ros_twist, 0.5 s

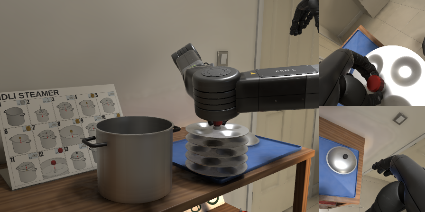R 436 41 459, 0 0 -100, 100 0 0, 96, tips 15 -12 123, 21 106 124, 4 106 125, -13 107 122, -28 104 102. L 444 356 177, 0 0 -100, -11 99 0, 24, tips 15 -26 124, 24 -66 126, 7 -63 125, -10 -39 61, -21 -40 55. Base. Camera -411 842 403, 93 -32 -18, -33 -95 0

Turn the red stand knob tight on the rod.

right_twist: {linear: {x: 0.000, y: -0.001, z: 0.000}, angular: {x: 0.00, y: 0.00, z: 0.00}}
right_gripper: {position: 0.096}
right_thumb: {thumb_x: 0.000, thumb_y: 0.000, thumb_z: 0.000}
right_index: {index_x: 0.000, index_y: 0.000, index_z: 0.000}
right_middle: {middle_x: 0.000, middle_y: 0.000, middle_z: 0.000}
right_ring: {ring_x: 0.000, ring_y: 0.000, ring_z: 0.000}
right_little: {little_x: 0.000, little_y: 0.000, little_z: 0.000}
left_twist: {linear: {x: 0.001, y: 0.000, z: 0.001}, angular: {x: 0.00, y: 0.00, z: -0.39}}
left_gripper: {position: 0.029}
left_thumb: {thumb_x: -0.002, thumb_y: 0.035, thumb_z: 0.008}
left_index: {index_x: 0.005, index_y: -0.029, index_z: 0.007}
left_middle: {middle_x: 0.001, middle_y: -0.023, middle_z: 0.007}
left_ring: {ring_x: 0.000, ring_y: 0.000, ring_z: 0.002}
left_little: {little_x: -0.001, little_y: 0.000, little_z: 0.003}
cmd_vel: {linear: {x: 0.000, y: 0.000}, angular: {z: 0.000}}
